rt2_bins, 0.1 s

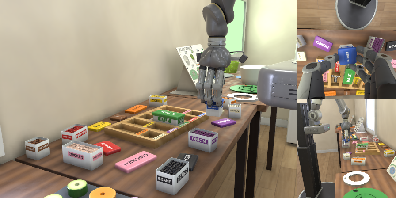R 397 -69 990, -1 4 -100, -21 98 4, 49, tips 0 -33 174, 30 36 178, 0 39 178, -30 20 175. Base. Camera -97 770 1220, 67 -70 -24, -72 -69 -2

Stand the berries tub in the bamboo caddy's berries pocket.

0 143 119 130 128 128 125 198 128 128 128 128 128 128 128 128 128 128 128 128 128 128 128
